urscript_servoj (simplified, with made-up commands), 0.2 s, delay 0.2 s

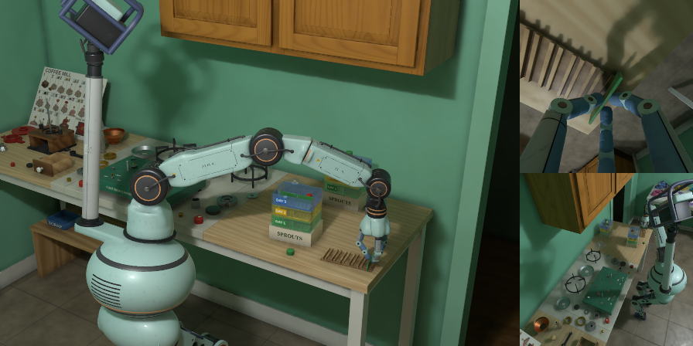R joints 65 60 49 10 67 14, 267 -616 35, 0 0 -100, 13 -99 0, 11, tips 0 -13 146, 11 7 146, -12 7 146. Torso joints 212. Base. Camera -1435 -1264 1116, 77 48 -41, 53 -85 0
servoj([1.1274, 1.0394, 0.8531, 0.1770, 1.1768, 0.2513])
rq_move(235)
set_thumb([0.000, -0.013, 0.146])
set_index([0.011, 0.007, 0.146])
set_middle([-0.012, 0.007, 0.146])
set_torso([0.212])
set_base([0.000, 0.000, 0.0000])

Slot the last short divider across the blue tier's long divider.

servoj([1.1270, 1.0411, 0.8558, 0.1775, 1.1712, 0.2509])
rq_move(246)
set_thumb([0.000, -0.014, 0.146])
set_index([0.005, 0.003, 0.147])
set_middle([-0.011, 0.007, 0.146])
set_base([0.000, 0.000, -0.0001])
